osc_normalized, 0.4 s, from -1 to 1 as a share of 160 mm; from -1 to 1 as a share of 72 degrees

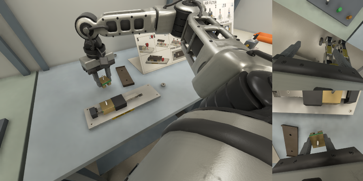R 447 -200 52, 0 0 -100, -1 100 0, 40. L 271 330 155, 1 1 -100, 0 -100 -1, 110. Base. Head -44 45. Camera 99 -56 345, 51 -49 -71, -69 -72 0

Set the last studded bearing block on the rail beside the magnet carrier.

[-0.382, -0.270, 0.120, -0.001, 0.000, 0.482, 0.46, 0.000, 0.000, 0.000, 0.000, 0.000, 0.000, -1.00, 0.000, 0.000, 0.000, 0.000, 0.000]
